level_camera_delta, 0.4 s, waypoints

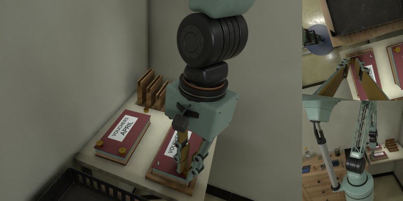R 99 437 328, 0 100 0, -69 0 72, 19. Camera 510, 0 57 83, 100 -1 0

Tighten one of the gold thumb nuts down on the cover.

R500500500500575500492
